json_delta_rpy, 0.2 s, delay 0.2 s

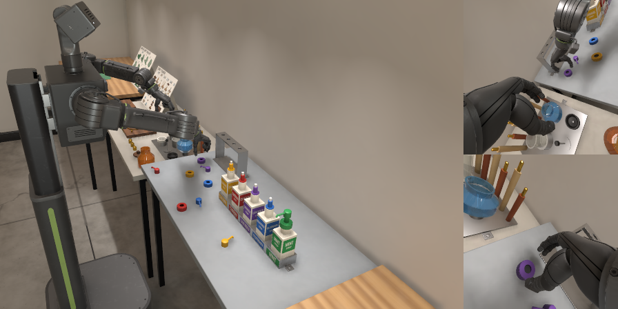R 568 74 57, 0 0 -100, 94 34 0, 54, tips 13 6 104, 20 73 105, 6 72 105, -8 34 55, -18 33 50. L 453 269 203, 0 0 -100, -87 50 0, 45, tips 12 -11 104, 20 -68 105, 5 -68 106, -8 -34 55, -18 -33 50. Base. Camera -51 -1329 829, 44 78 -45, 88 -47 4

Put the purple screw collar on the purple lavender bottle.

{"right": {"position": {"x": 0.5, "y": 0.3, "z": -16.4}, "grip": 0.62, "thumb": {"thumb_x": 0.0, "thumb_y": 4.0, "thumb_z": 0.0}, "index": {"index_x": 0.0, "index_y": -3.2, "index_z": 0.0}, "middle": {"middle_x": 0.0, "middle_y": -3.2, "middle_z": 0.0}}}
